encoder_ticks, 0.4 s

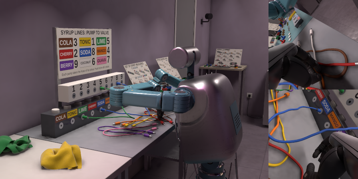R joints 86 55 -54 133 68 -83 32, 489 -171 56, 7 -6 -100, 80 60 2, 8, tips 18 31 106, 18 64 108, 6 43 74. L joints 109 18 -88 128 74 -57 25, 348 -75 24, 8 -2 -100, 0 100 -2, 3, tips 15 -38 124, 23 -56 125, 6 -56 125. Torso joints 151. Base. Camera -337 1628 520, 44 -88 -18, -89 -45 0
3024,2676,1433,3557,2826,1105,2415,8,18,31,106,18,64,108,6,43,74,3283,2249,1052,3505,2890,1394,2329,3,15,-38,124,23,-56,125,6,-56,125,151,0,0,2048

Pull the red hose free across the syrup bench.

3025,2675,1433,3557,2827,1104,2416,8,18,30,106,18,64,108,6,44,74,3285,2249,1055,3503,2897,1391,2326,3,15,-38,125,24,-56,125,6,-56,125,151,0,0,2048
